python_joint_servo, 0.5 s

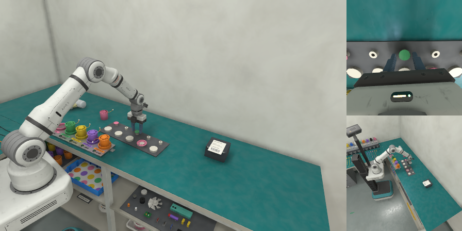R joints -7 50 85 0 45 -8, 674 77 37, 0 0 -100, 26 -96 0, 45. Torso joints 499. Base. Camera -89 -823 807, 68 55 -48, 66 -75 7
arm.servo_j([-0.125, 0.876, 1.482, -0.002, 0.786, -0.141])
arm.gripper.move(0.045)
torso.move(0.499)
base.move(0.000, 0.000, 0.000)

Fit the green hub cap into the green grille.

arm.servo_j([-0.125, 0.876, 1.480, -0.002, 0.788, -0.141])
arm.gripper.move(0.000)
